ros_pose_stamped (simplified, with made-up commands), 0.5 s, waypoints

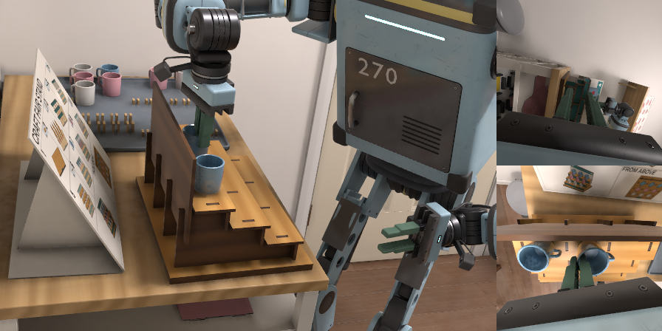R 497 -182 203, -1 -3 -100, -33 -94 3, 5. L 309 138 59, 90 -43 1, -1 0 100, 24. Base. Camera 1331 519 724, -72 -51 -46, -62 77 12
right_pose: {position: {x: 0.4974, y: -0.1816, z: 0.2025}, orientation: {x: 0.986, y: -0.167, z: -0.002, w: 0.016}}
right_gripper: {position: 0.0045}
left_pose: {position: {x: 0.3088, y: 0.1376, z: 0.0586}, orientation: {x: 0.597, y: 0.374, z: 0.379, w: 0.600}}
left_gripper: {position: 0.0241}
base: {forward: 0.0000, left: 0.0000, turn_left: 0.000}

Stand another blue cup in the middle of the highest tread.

right_pose: {position: {x: 0.4967, y: -0.1827, z: 0.1917}, orientation: {x: 0.987, y: -0.158, z: -0.004, w: 0.020}}
right_gripper: {position: 0.0000}
left_pose: {position: {x: 0.3087, y: 0.1379, z: 0.0584}, orientation: {x: 0.597, y: 0.374, z: 0.379, w: 0.600}}
base: {forward: 0.0000, left: 0.0001, turn_left: 0.000}
